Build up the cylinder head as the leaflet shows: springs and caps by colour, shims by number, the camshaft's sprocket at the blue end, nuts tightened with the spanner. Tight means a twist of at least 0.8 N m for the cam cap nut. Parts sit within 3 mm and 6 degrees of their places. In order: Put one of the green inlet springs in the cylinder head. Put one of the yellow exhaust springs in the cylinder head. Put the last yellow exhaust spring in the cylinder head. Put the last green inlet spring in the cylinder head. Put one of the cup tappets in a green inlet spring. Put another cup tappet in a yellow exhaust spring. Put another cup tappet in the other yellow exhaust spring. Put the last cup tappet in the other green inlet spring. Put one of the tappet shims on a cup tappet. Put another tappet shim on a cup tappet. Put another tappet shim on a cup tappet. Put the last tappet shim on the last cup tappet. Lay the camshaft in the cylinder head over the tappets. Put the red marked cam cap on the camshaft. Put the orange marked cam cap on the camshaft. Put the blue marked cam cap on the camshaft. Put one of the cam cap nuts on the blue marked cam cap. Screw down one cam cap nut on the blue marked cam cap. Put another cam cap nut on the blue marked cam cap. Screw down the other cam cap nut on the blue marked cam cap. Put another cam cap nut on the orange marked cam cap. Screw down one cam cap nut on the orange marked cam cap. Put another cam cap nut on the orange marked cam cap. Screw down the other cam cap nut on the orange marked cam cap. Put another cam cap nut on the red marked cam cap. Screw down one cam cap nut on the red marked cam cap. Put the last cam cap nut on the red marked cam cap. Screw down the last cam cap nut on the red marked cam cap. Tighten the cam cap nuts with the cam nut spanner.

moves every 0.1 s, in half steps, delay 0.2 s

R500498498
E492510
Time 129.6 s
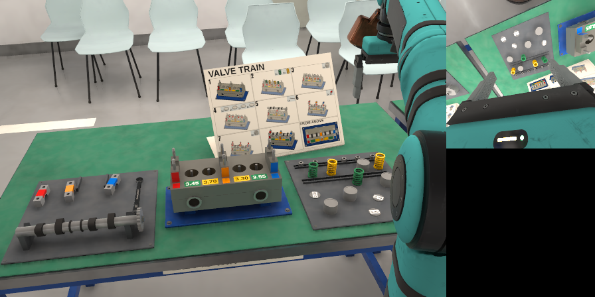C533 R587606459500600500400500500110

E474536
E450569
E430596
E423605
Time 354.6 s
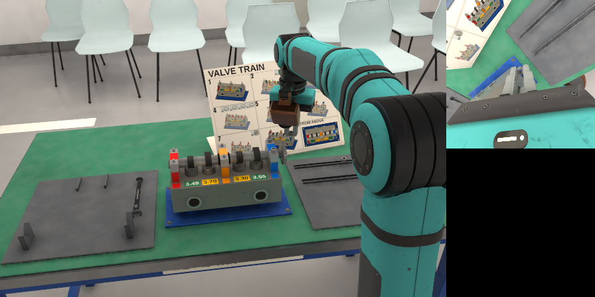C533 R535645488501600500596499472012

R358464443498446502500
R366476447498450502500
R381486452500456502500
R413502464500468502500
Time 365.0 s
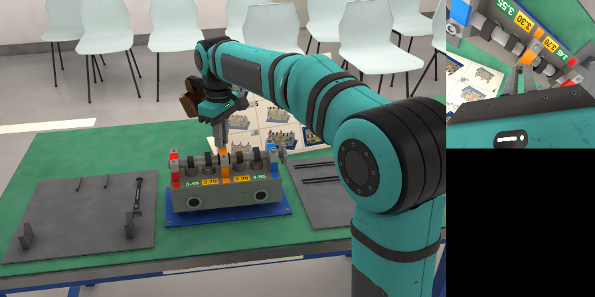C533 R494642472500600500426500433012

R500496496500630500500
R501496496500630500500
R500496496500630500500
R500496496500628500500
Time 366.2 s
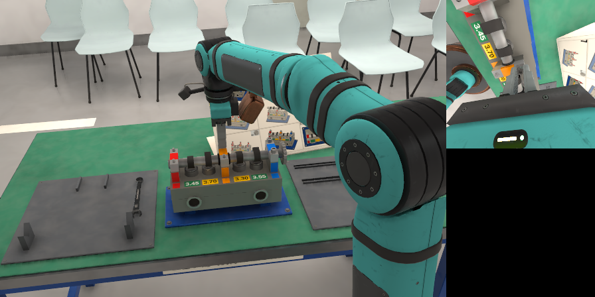C533 R494642472500600500514500599012

R499496498500628500500
R499496498500600500500
R500496497499558501500
hold
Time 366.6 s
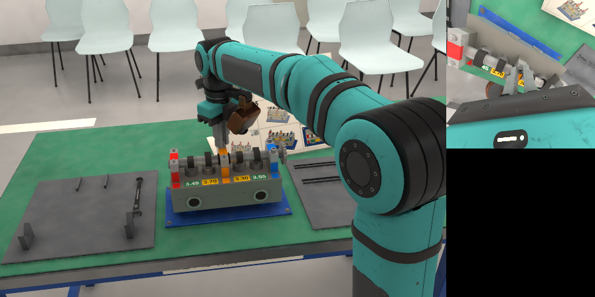C533 R494642472501600500579499562012

hold
hold
R499496497502498501510
hold
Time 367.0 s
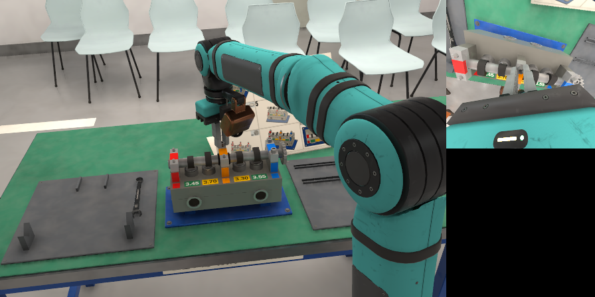C533 R494642472500600500584500554012

hold
hold
R503498499500490500500
R503498499500450500500
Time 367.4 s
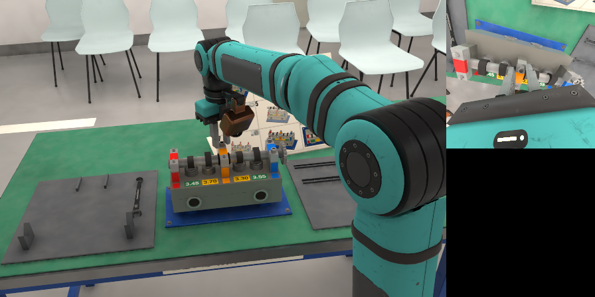C533 R494642472500600500584500554022

R501498498500406500500
R501498498500378500500
R501498499500368500500
R502498499500368500500
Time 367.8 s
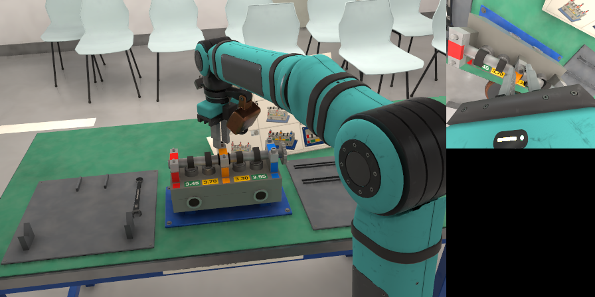C533 R494642472500600500551500586022

R501496497500366500500
R502496498500368500500
R502496496500368500500
R503498497500368500500
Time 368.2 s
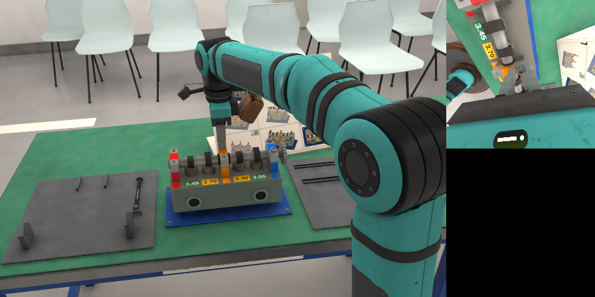C533 R494642472500600500470500595022

R502498497502368501500
R501498498502366501500
R502496499501368502500
R502496499500368500500
